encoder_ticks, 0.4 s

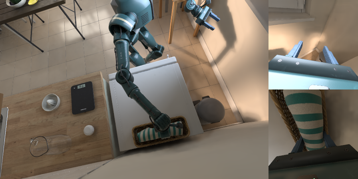R joints 87 65 -81 42 79 -83 -60, 492 -671 80, 12 -15 -98, 58 -79 19, 59. L joints 107 37 -123 121 12 -67 -70, 557 113 135, 93 -12 -35, -13 -99 -1, 70. Torso joints 351. Base. Camera 469 -697 931, -27 22 -94, 90 41 -16
3037,2784,1125,2521,2947,1101,1369,59,3260,2468,653,3429,2189,1291,1247,70,351,0,0,2048

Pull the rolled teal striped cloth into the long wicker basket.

2971,2798,1132,2553,2966,1153,1393,49,3260,2469,652,3430,2188,1290,1248,70,351,0,0,2048
